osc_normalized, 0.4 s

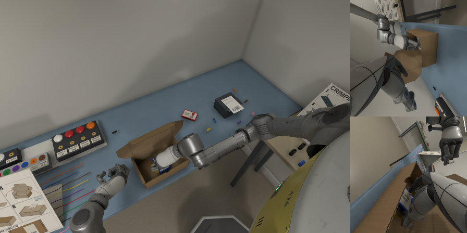R 536 -7 31, 40 -9 -91, 28 96 3, 39, tips 13 13 129, 16 88 129, 7 48 68, -11 46 60. L 619 185 161, 86 -32 -39, 35 94 0, 30, tips 14 -19 122, 17 -82 124, 6 -47 81, -11 -43 71. Base. Camera 224 261 927, 40 -46 -79, -74 -67 2

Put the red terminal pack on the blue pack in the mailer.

[-0.036, -0.041, 0.260, 0.000, 0.000, 0.000, 0.16, -0.002, -0.006, 0.002, -0.001, 0.012, 0.004, 0.000, -0.008, 0.058, 0.000, -0.007, 0.047, 0.000, 0.000, 0.000, 0.000, 0.000, 0.000, 0.42, 0.000, 0.000, 0.000, 0.000, 0.000, 0.000, 0.000, 0.000, 0.000, 0.000, 0.000, 0.000, 0.000, 0.000, 0.000]
